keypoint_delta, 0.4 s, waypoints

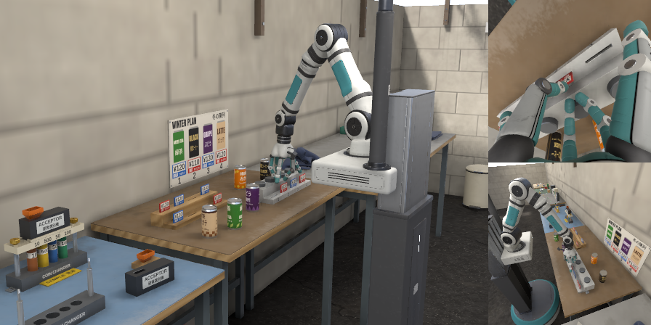R 160 570 2308, -5 100 1, -86 -5 51, 20, tips 0 -17 147, 107 -35 134, 10 15 146, -11 15 147, -109 -35 133. Base. Camera 656, 0 21 98, 100 0 0

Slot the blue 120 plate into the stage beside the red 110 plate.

R379457420499498500506500495t500500500i505498495m500499500r501499500l496499497 B500500500
